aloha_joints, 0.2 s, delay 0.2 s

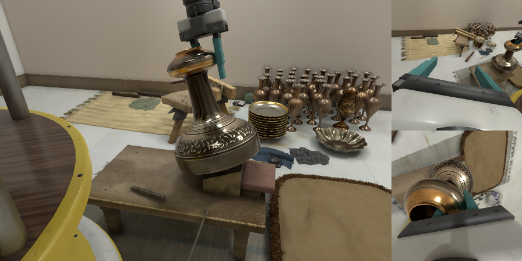R joints 45 88 -9 76 137 -21 27, 341 -543 448, -27 -14 -95, -48 -84 26, 39. L joints 32 85 5 106 106 49 -24, 528 81 586, 48 -71 -52, -84 -54 -3, 110. Camera -264 -359 625, 86 -20 -47, -23 -97 -2
[0.565, 1.487, 0.085, 1.852, 1.858, 0.848, -0.424, 1.00, 0.790, 1.529, -0.154, 1.325, 2.394, -0.372, 0.479, 0.35]

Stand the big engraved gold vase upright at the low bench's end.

[0.565, 1.487, 0.085, 1.853, 1.858, 0.848, -0.424, 1.00, 0.777, 1.469, -0.154, 1.388, 2.389, -0.383, 0.485, 0.26]
